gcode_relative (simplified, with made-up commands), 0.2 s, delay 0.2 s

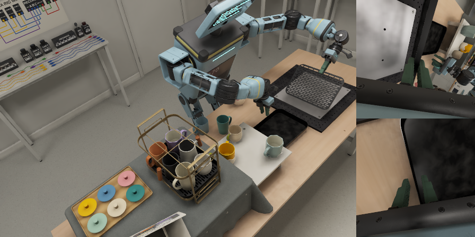R 392 74 92, 12 8 -99, 99 0 12, 25. L 496 439 221, 2 -71 -71, 2 -71 71, 9. Base. Camera 1071 -899 1237, -63 36 -69, 62 77 -16

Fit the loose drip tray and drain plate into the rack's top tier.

T1 G91 G1 X-2.1 Y-1.0 Z-16.7
T2 G91 G1 X0.0 Y0.0 Z0.0 A0.0 B0.0 C0.0 S0.4
